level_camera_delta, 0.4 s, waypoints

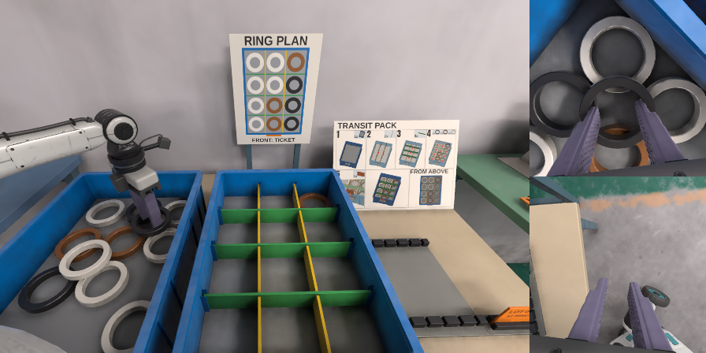R 520 336 -22, 0 100 0, -19 0 -98, 28. L -298 454 442, -1 100 0, 79 0 -62, 48. Base. Camera 1291, 0 58 81, 100 0 0

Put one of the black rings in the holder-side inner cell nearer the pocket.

R500500500 L537431489500499500503 B500500500
